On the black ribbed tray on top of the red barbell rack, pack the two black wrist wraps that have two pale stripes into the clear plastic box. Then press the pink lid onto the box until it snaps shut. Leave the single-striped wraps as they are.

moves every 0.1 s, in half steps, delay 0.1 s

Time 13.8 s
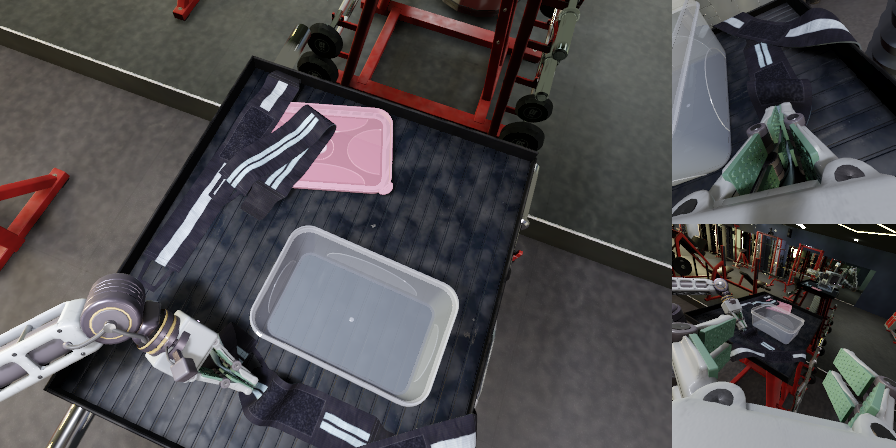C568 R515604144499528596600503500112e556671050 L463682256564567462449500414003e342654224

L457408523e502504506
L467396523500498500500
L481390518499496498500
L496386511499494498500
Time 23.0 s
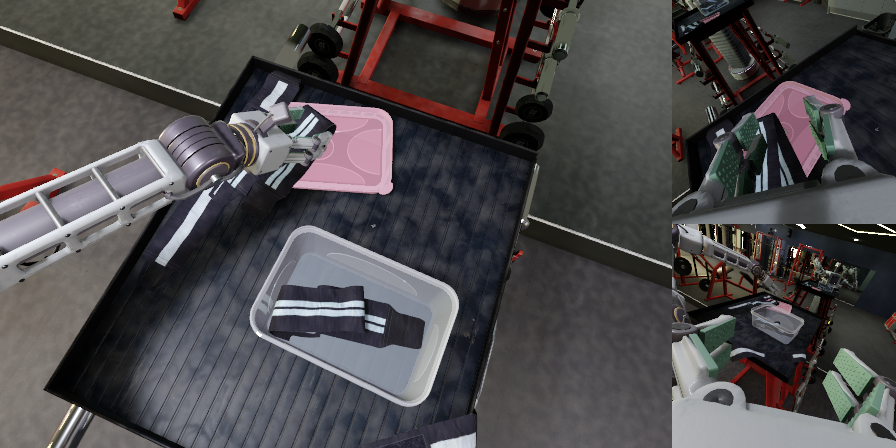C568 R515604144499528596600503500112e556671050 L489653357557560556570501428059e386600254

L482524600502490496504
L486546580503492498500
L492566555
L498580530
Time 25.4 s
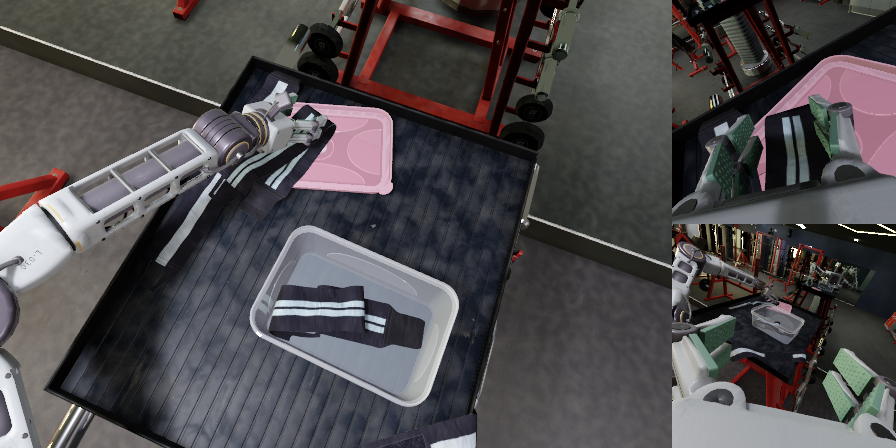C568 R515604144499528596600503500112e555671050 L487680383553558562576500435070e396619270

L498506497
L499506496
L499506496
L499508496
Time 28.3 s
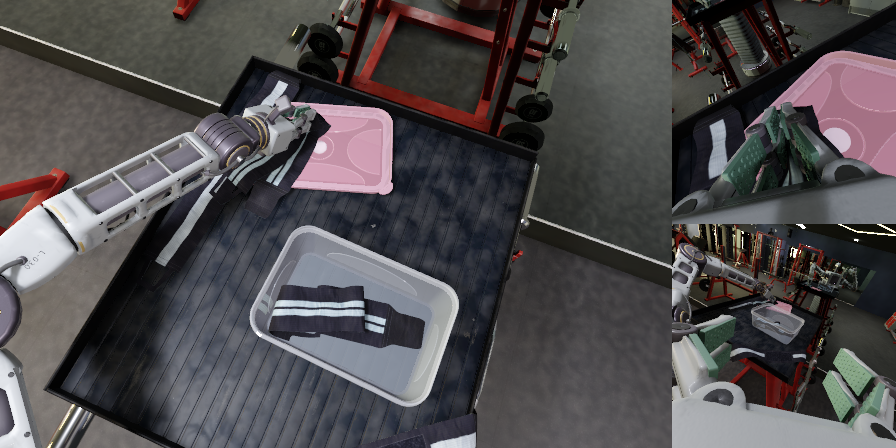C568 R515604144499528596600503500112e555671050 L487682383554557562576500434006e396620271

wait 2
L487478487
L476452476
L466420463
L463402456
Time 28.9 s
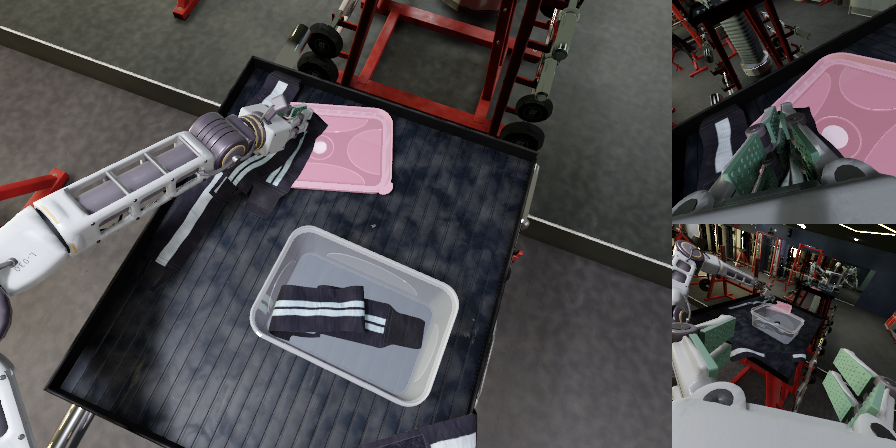C568 R515604144499529596600503500112e555671050 L485679381554557562576500435006e394617268

L467392455501502502500
L476388460501504502500
L490388467500506500500
L499386473502506499500
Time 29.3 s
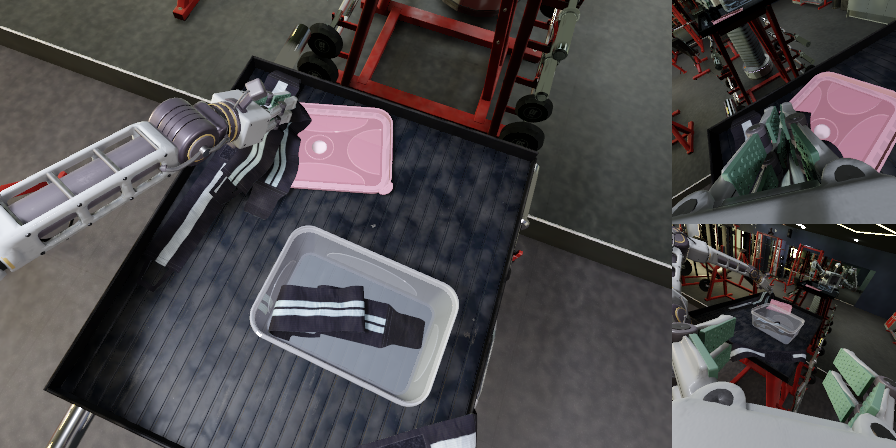C568 R514604143499528596600503500112e555671050 L478658373554557562575501434005e386607259

L502386473503506500500
L502384470503506500500
L501382469502506499500
L500382467502506499500
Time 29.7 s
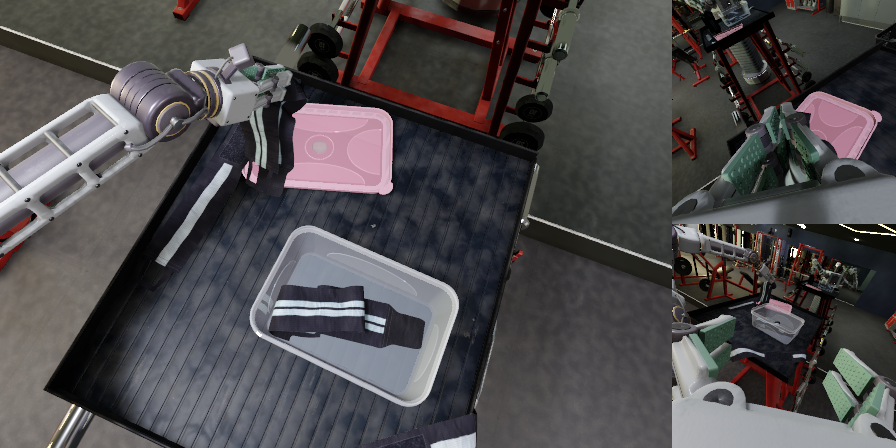C568 R515604144499529596600503500112e555671050 L478636368556556560572502431005e382603254

L501384466503508500490
L503388462503510500500
L506396452502514499500
L511402440502518499500
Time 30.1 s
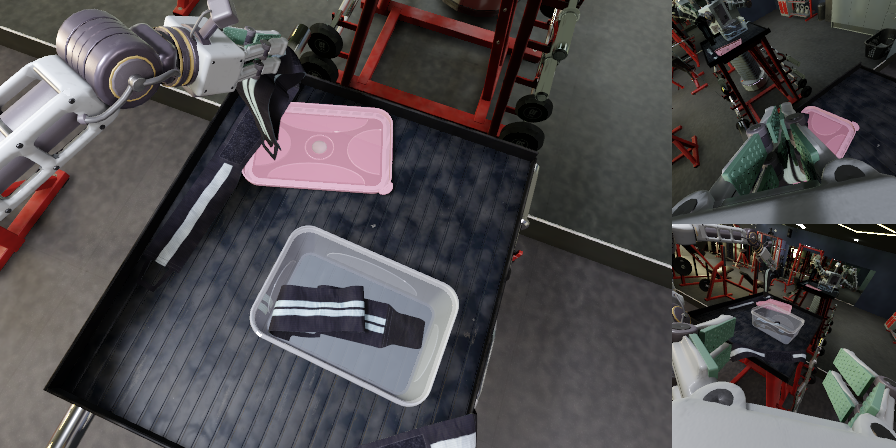C568 R515604144499528596600503500112e555671050 L479613361559556558568503427004e381600251

L516414426502524499500
L521426410502530499500
L525446399499536498500
L528460394499538498500
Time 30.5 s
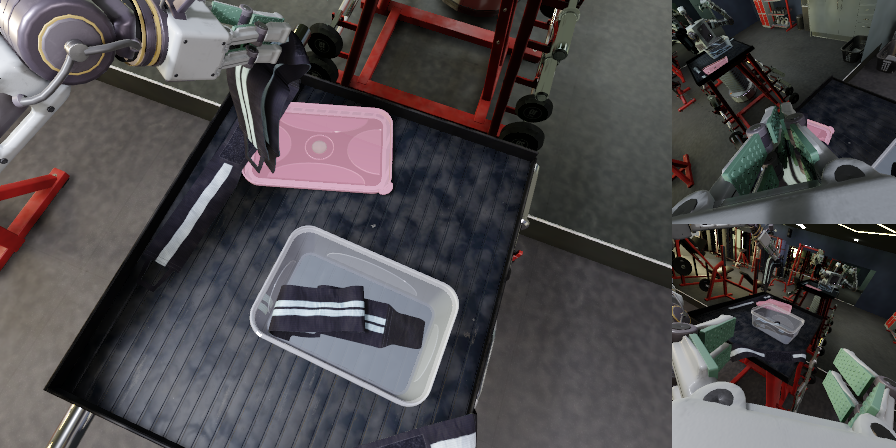C568 R515604144499528596600503500112e555671050 L482595347568554548556503417004e379600249

L532476391497540500500
L533486390497542500500
L533492390497542500500
L532490388497542500500
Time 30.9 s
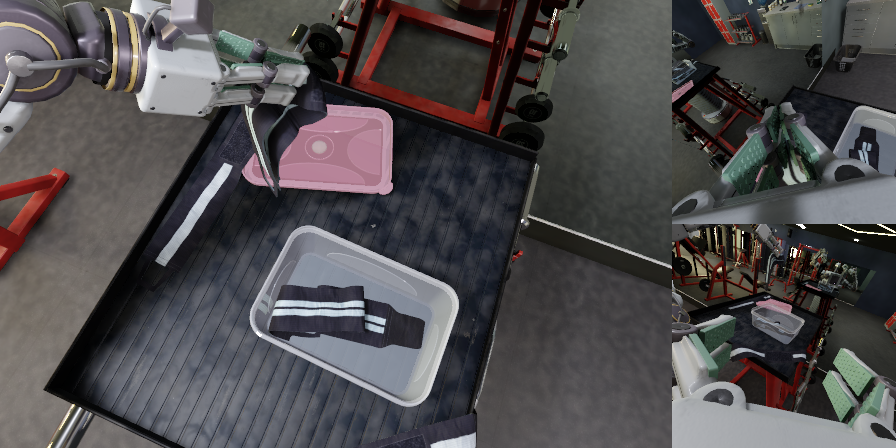C568 R515604144499528596600503500112e555671050 L488589325579555528532502405004e375605250

L532490388497540500500
L530490390497540500500
L530492395497540500500e512512519
L527494402497536500500e516508518
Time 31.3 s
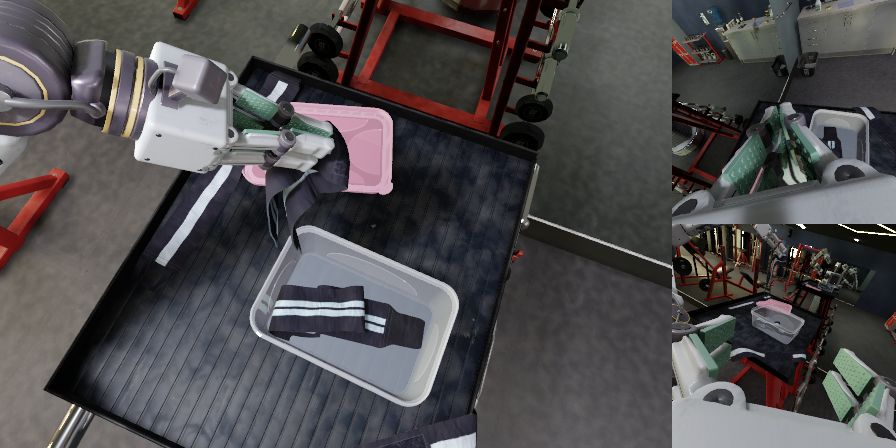C568 R515604144499528596600503500112e555671050 L494588303584555504504501400004e375610253

L522494424497528500500
L514496446498520501500
L506496472
L500498487500504500500
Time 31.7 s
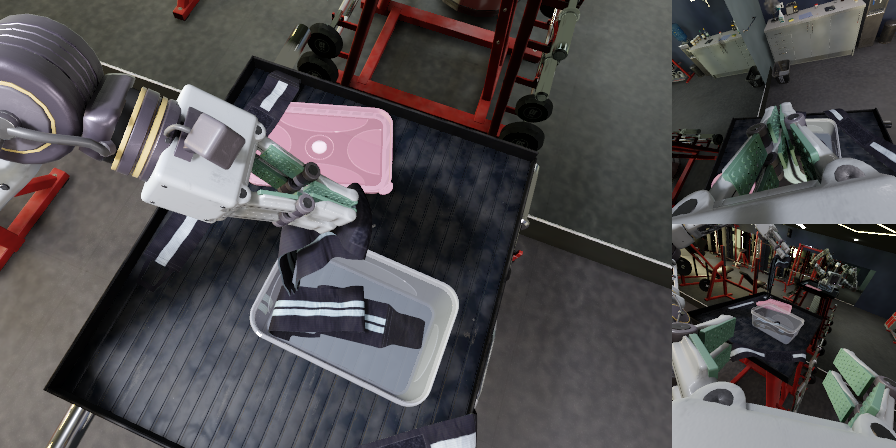C568 R515604144499528596600503500112e556671050 L499587288582555486484500401004e377611256

hold
hold
hold
hold
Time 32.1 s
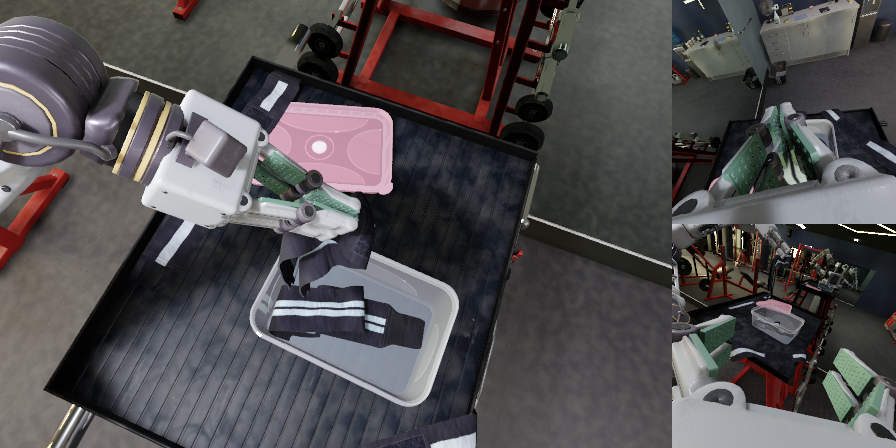C568 R515604144499528596600503500112e556671050 L499587287582555485482500402004e377611256

L501498494
hold
L499498496
hold
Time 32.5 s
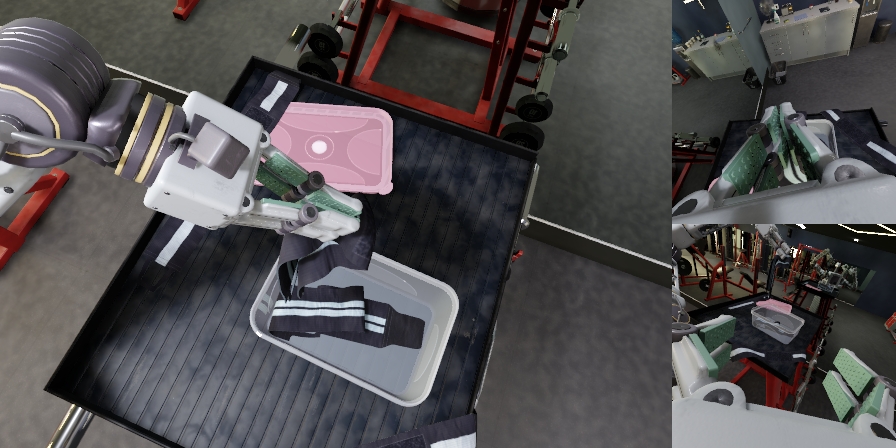C568 R515604144499528596600503500112e556671050 L499587287582555485482500402004e378611256

hold
hold
hold
hold
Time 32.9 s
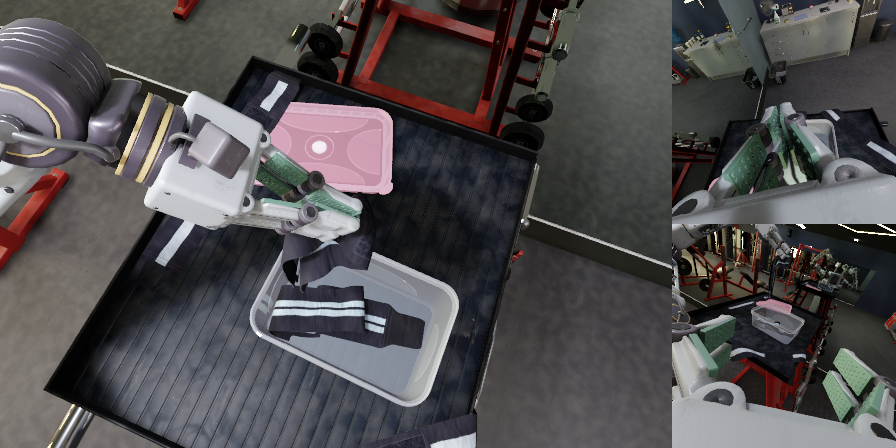C568 R515604144499528596600503500112e556671050 L499587287582555485482500402004e378611256

L498522497
L498548497
L496574495
L495588497e470540498
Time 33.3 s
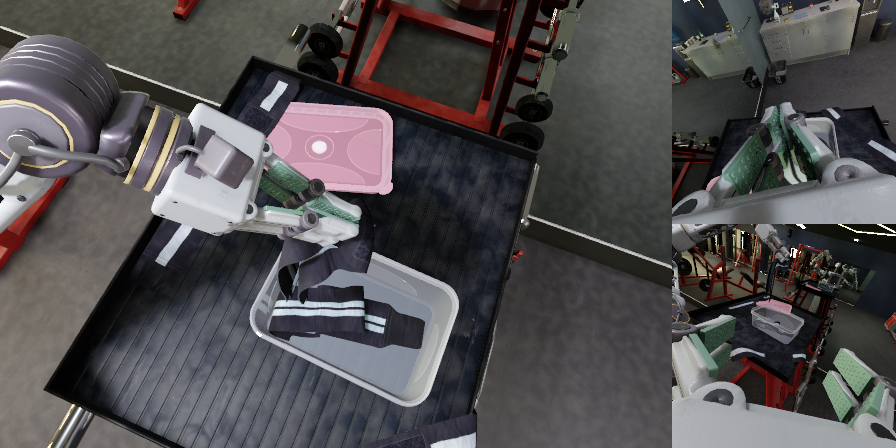C568 R515604144499528596600503500112e556671050 L499592287582555485482500402004e376615257

L496600495e467534490
L499602493e472522487
L507600489
L513596490502502503500
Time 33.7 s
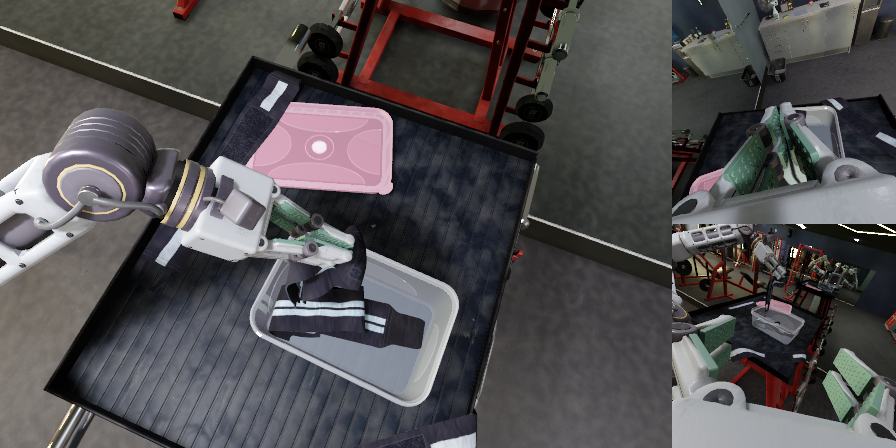C568 R515604144499528596600503500112e555671050 L499613287583554485482500402004e369622255

L519592488502502506500
L524590486
L527588486501500504500
L529584485502500506500
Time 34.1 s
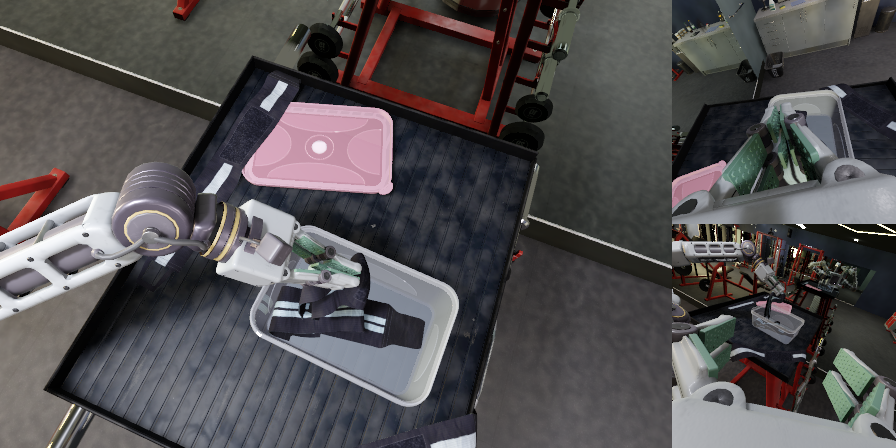C568 R515604144499528596600503500112e555671050 L503633285581556484481500402004e367624254

L529580482502500506500
L529578482502500506500
L530572484502500506500
L529568485502500506500
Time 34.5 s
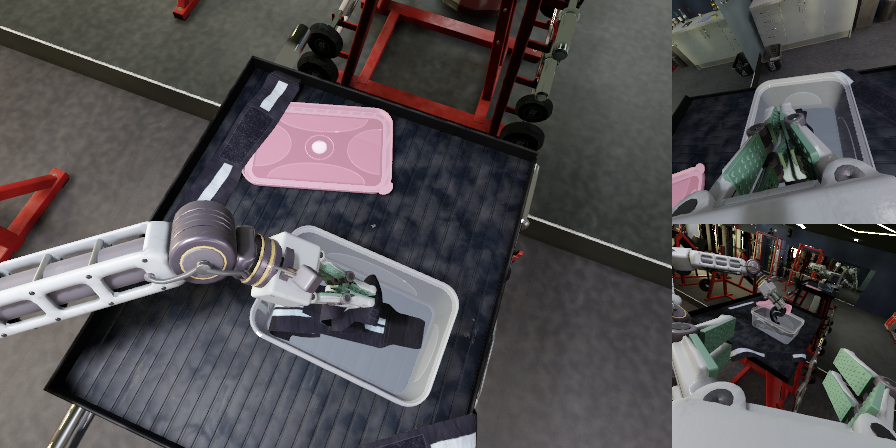C568 R515604144499528596600503500112e555671050 L510651282579560485481500402004e369624257

L526560485501500504500
L523554484500500503500
L520544487500500503500
L517536489
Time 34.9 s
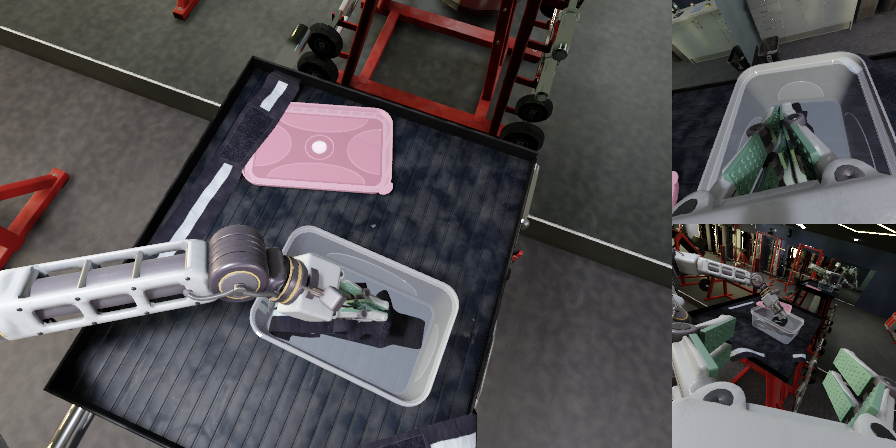C568 R515604144499528596600503500112e555671050 L516664279577562485481500402004e374625261

L508518494
L501504494
hold
hold
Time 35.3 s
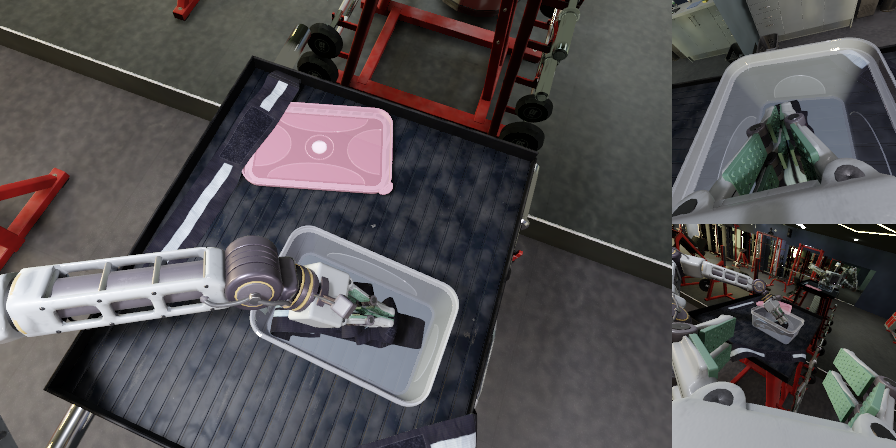C568 R515604144499528596600503500112e555671050 L518670278576563485482500402004e376625262

hold
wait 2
L499496498
hold
hold
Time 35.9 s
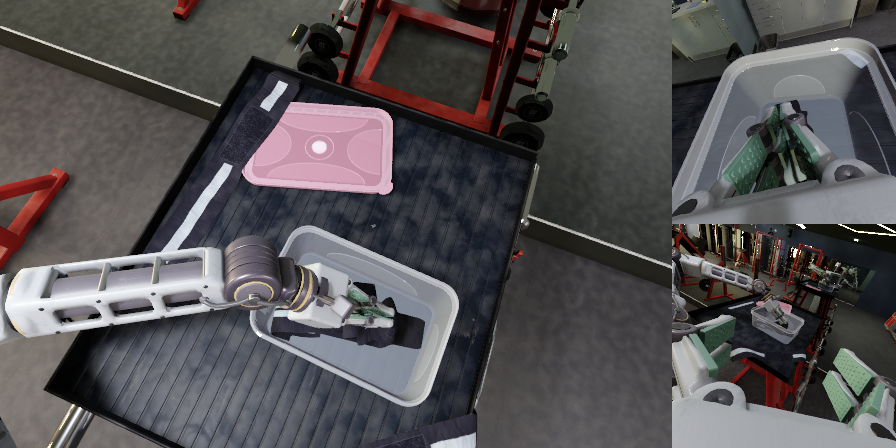C568 R515604144499528596600503500112e555671050 L518670278576563485481500402004e377625262

hold
L498496497501500502532
hold
hold
hold
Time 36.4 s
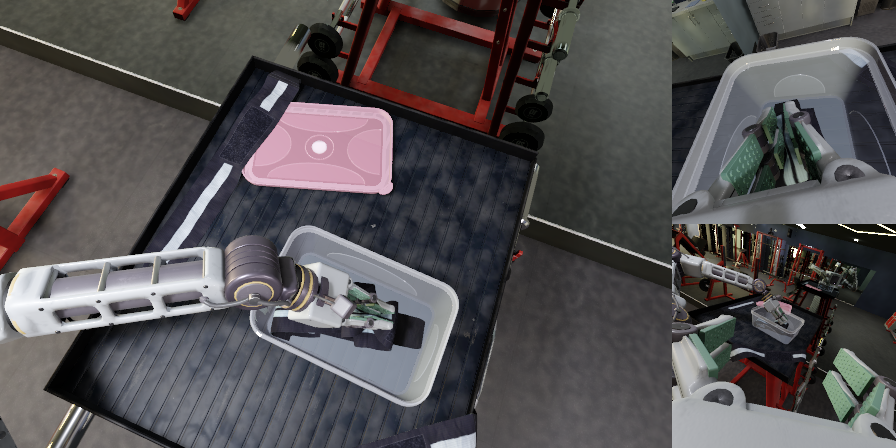C568 R515604144499528596600503500112e555671050 L518670279576564486481500402020e377625262

hold
hold
hold
hold
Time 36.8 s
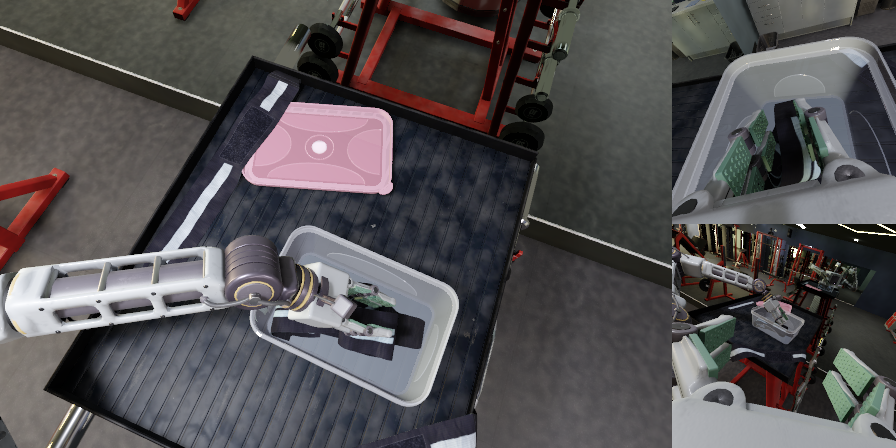C568 R515604144499528596600503500112e555671050 L518670279576564486481500402036e377625263

L499472496
L498444497
L496416501500498497500
L492404509
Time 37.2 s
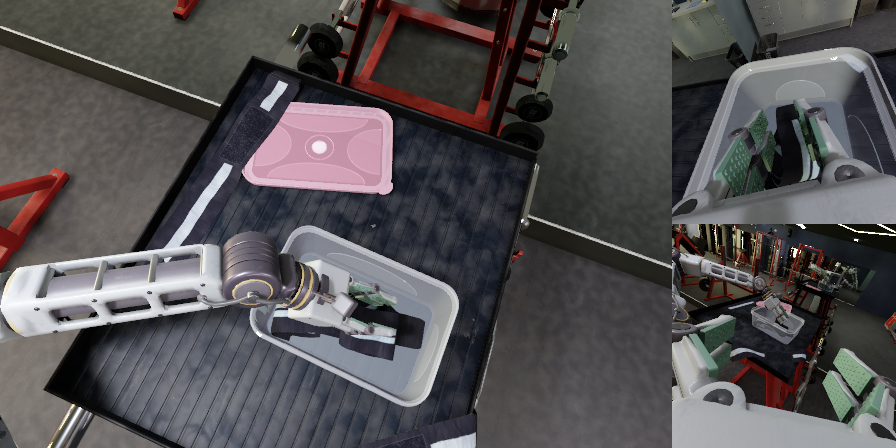C568 R515604144499528596600503500112e555671050 L518665279576564486482500402036e376625262

L483412534502496499500
L470434562500496500500
L461466584499496498500
L459488593499496498500
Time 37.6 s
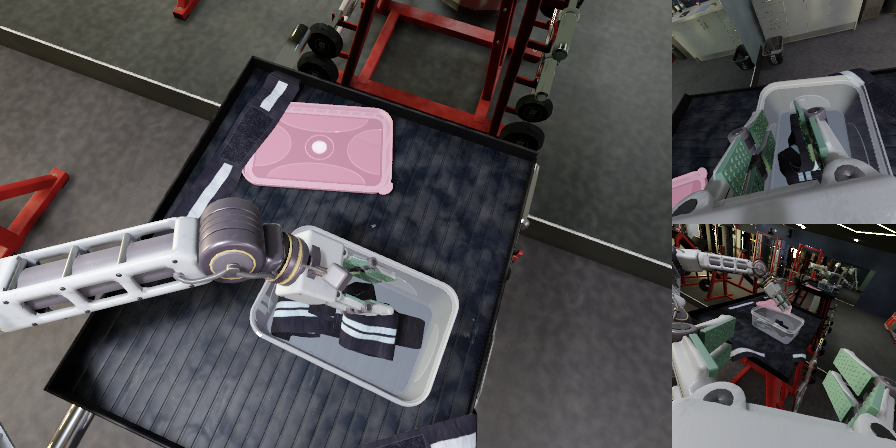C568 R515604143499528596600503500112e555671050 L515648286577563488484500401036e376624261

L457498597500494497500
L456498596
L456496593502496499500
L458496592502494499500
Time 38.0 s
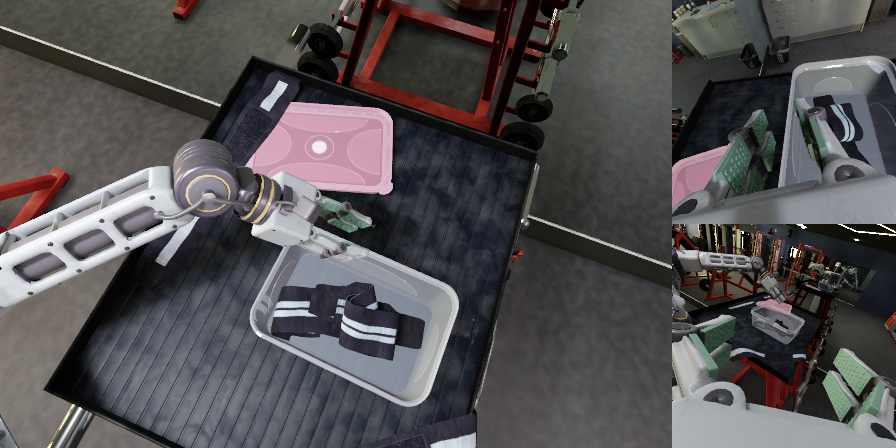C568 R515604144499528596600503500112e555671050 L507647307578562489487500401036e375627262

L456498593
L456498593500496500503
L457502595500496500500
L460510592502494499500
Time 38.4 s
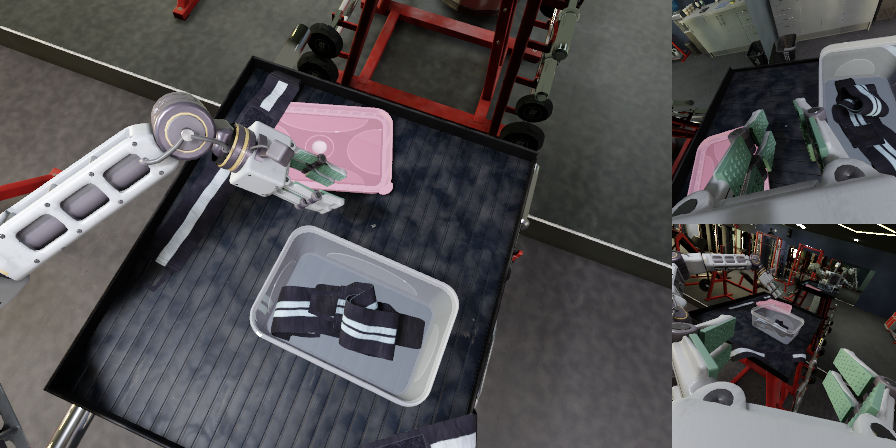C568 R515604144499528596600503500112e555671050 L498647327579561491489500401036e378630265

L468532579
L476552560
L489572534500498500500
L498580514
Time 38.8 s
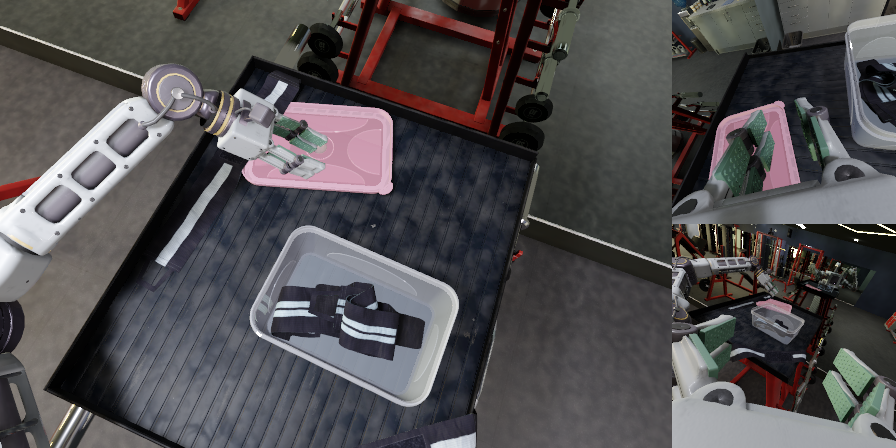C568 R515604144499528596600503500112e555671050 L491654344579560493491500400039e384635269

L503582500
L505576496
L503562495
L502544496
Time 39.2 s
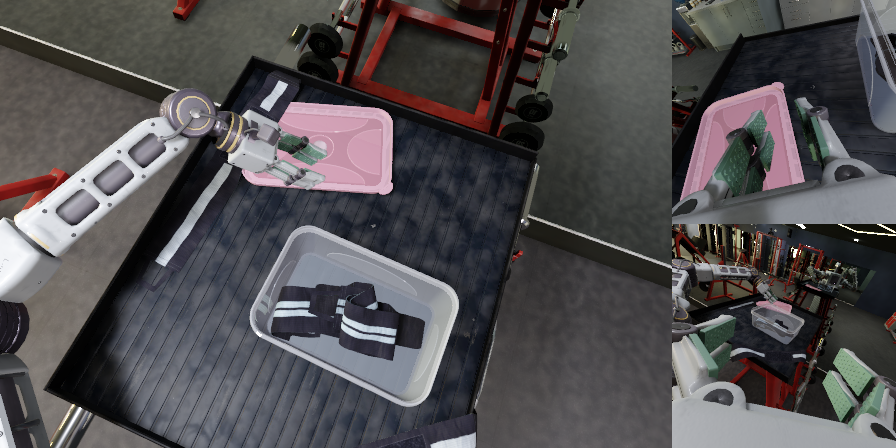C568 R515604144499528596600503500112e555671050 L492671346580560494492500400039e384637270

L500520497
hold
hold
hold
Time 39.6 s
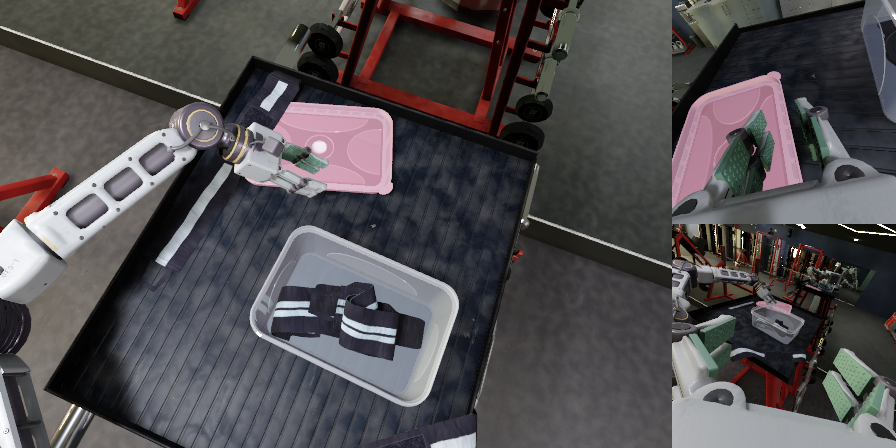C568 R515604144499528596600503500112e555671050 L493677347580560494492500400039e384638270

hold
hold
L498500497
L498504494
L499506493501500502500
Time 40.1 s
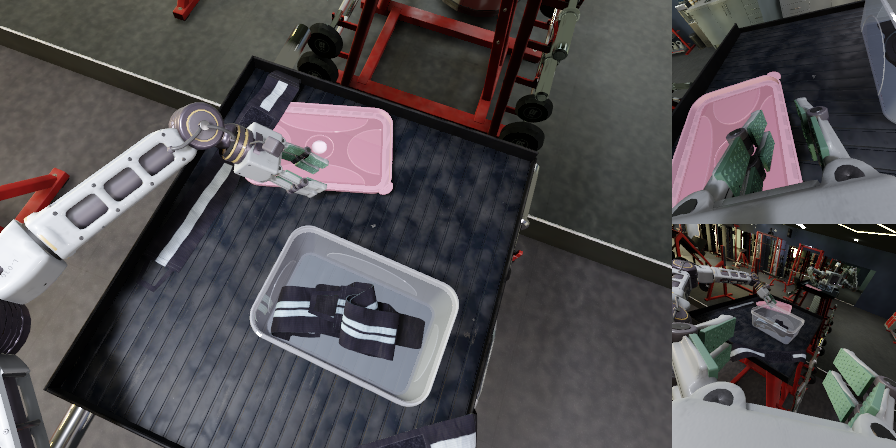C568 R515604144499528596600503500112e555671050 L493678346580560494492500400039e384638270

L499506493
L498506494
L496506495
L498506497
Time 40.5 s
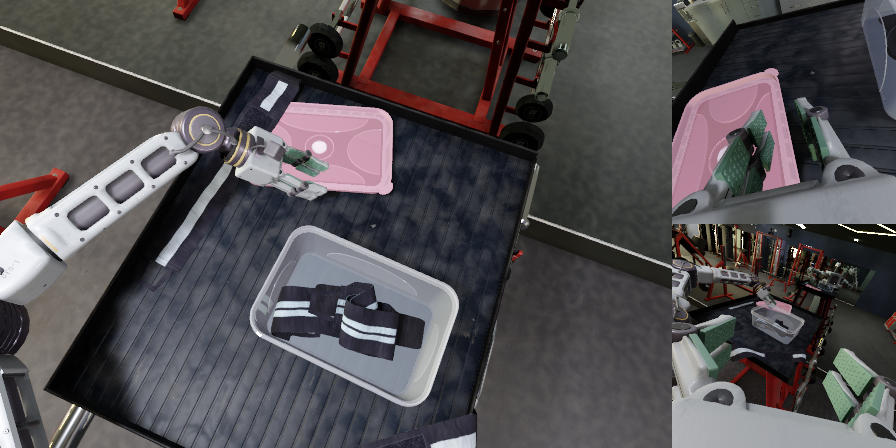C568 R515604144499528596600503500112e555671050 L493680346579561494492500400039e384637270

L499506496
L499506496
L499506496
L498506497
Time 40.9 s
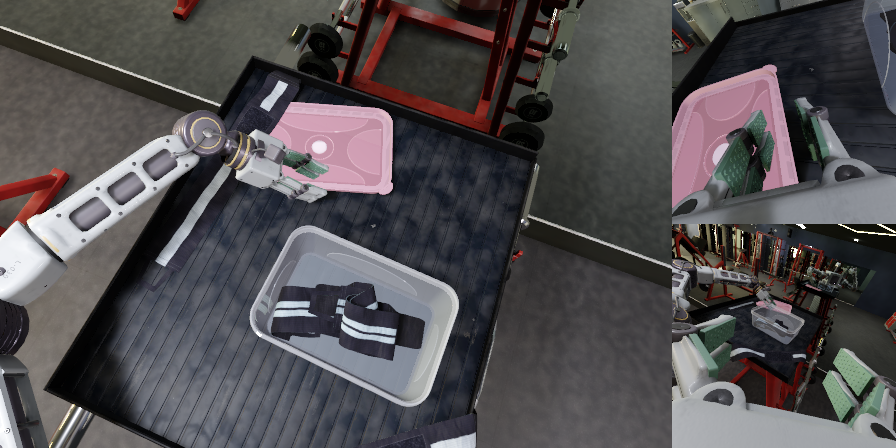C568 R515604144499528596600503500112e555671050 L493682346579561494492500400039e384638270

L498508497
L498496497
hold
hold
